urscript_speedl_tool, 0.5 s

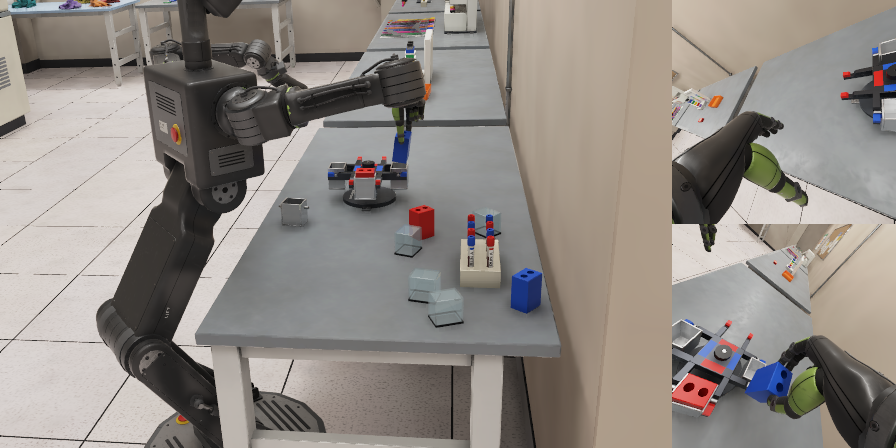R 150 552 1935, 3 99 14, 23 -15 96, 44, tips 16 14 124, 24 73 125, 6 73 125, -10 43 56, -22 41 51. L -141 559 2185, 0 100 0, -84 0 -54, 96, tips 15 12 123, 21 -106 124, 4 -106 125, -13 -107 122, -28 -104 102. Base. Camera 1606, -2 38 92, 100 5 0

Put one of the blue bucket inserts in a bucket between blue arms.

speedl(in_tool([0.042, 0.076, 0.047, -0.02, 0.03, -0.15]), a=5) # right
rq_move(178) # right
set_thumb([-0.003, 0.000, 0.000]) # right
set_index([0.000, 0.000, 0.000]) # right
set_middle([0.000, 0.000, 0.000]) # right
set_ring([0.000, 0.000, 0.000]) # right
set_little([0.000, 0.000, 0.000]) # right
speedl(in_tool([-0.001, 0.000, 0.000, 0.00, 0.00, 0.00]), a=5) # left
rq_move(0) # left
set_thumb([0.000, 0.000, 0.000]) # left
set_index([0.000, 0.000, 0.000]) # left
set_middle([0.000, 0.000, 0.000]) # left
set_ring([0.000, 0.000, 0.000]) # left
set_little([0.000, 0.000, 0.000]) # left
set_base([0.000, 0.000, 0.000])
